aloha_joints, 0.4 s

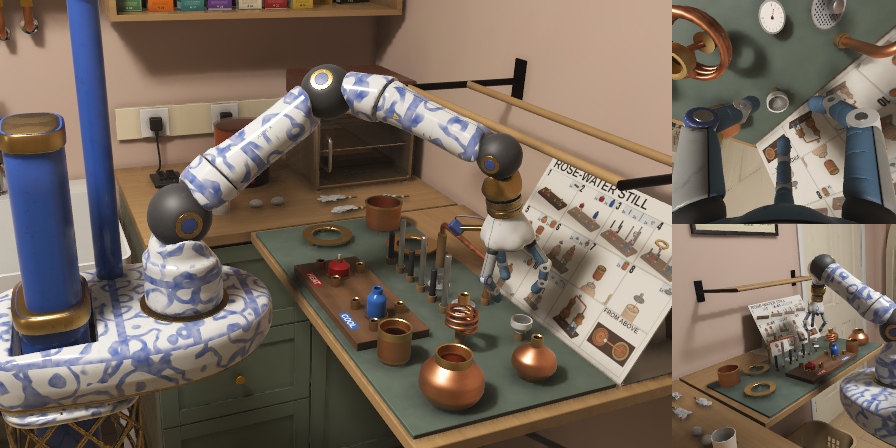R joints -8 50 -59 80 55 66 -73, 603 -232 114, 24 0 -97, 93 27 23, 62, tips 0 -39 146, 34 20 146, -34 20 147. Torso joints 540. Base. Camera -116 -1215 708, 33 86 -38, 94 -35 3
[-0.137, 0.871, -1.022, 1.390, 0.959, 1.156, -1.272, 0.44, 0.000, -0.039, 0.146, 0.034, 0.020, 0.146, -0.034, 0.020, 0.147, 0.540, 0.000, 0.000, 0.000]

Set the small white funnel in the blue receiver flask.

[-0.050, 0.969, -0.965, 1.275, 0.978, 1.161, -1.265, 0.44, 0.000, -0.039, 0.146, 0.034, 0.020, 0.146, -0.033, 0.019, 0.147, 0.540, 0.000, 0.000, 0.000]
